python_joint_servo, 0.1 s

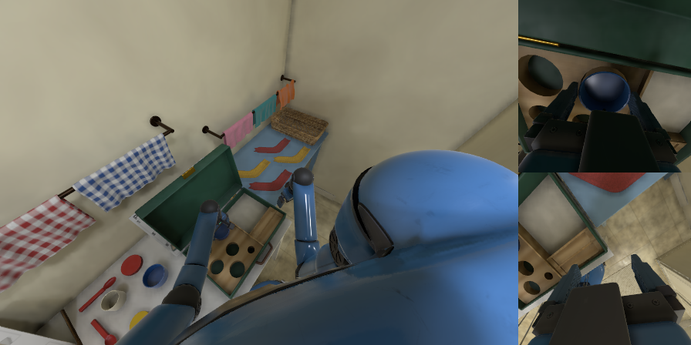R joints 29 -4 122 5 -110 -27, 392 -365 204, 17 0 -99, 0 -100 0, 94. L joints -31 19 68 0 -87 56, 482 -25 62, 0 0 -100, 42 -91 0, 94. Torso joints 785. Base. Head -29 51. Camera 97 -38 925, 55 -31 -78, -49 -87 0
right.servo_j([0.499, -0.061, 2.131, 0.085, -1.915, -0.463])
right.gripper.move(0.094)
left.servo_j([-0.538, 0.332, 1.190, 0.005, -1.522, 0.972])
left.gripper.move(0.094)
torso.move(0.785)
base.move(0.000, 0.000, 0.000)
head.move(-0.513, 0.888)

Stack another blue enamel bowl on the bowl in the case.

right.servo_j([0.499, -0.062, 2.132, 0.085, -1.915, -0.463])
left.servo_j([-0.533, 0.312, 1.292, 0.005, -1.605, 0.968])
